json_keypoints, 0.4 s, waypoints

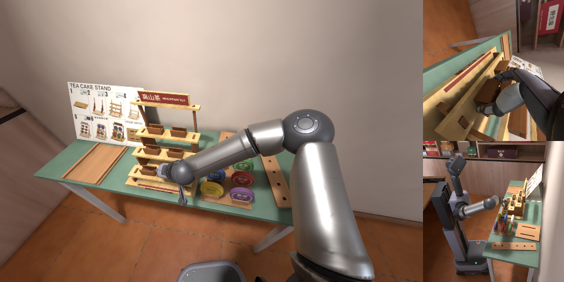R 446 122 69, 47 -12 -87, 25 97 0, 56, tips 13 5 104, 20 74 105, 5 74 105, -9 37 47. Base. Head -5 45. Camera 131 -8 559, 70 -6 -71, -9 -100 0
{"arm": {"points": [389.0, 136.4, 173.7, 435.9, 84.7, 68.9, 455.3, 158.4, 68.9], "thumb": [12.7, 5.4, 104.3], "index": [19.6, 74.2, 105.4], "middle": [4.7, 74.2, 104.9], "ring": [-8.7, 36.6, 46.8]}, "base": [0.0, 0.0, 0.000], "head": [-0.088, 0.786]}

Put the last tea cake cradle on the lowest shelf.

{"arm": {"points": [383.2, 137.1, 186.5, 427.5, 75.5, 81.7, 452.0, 168.7, 81.6], "thumb": [12.6, -7.4, 103.3], "index": [19.6, 86.0, 105.4], "middle": [4.7, 85.9, 104.9], "ring": [-8.7, 34.6, 49.8]}, "base": [-0.1, 0.0, 0.000], "head": [-0.089, 0.786]}
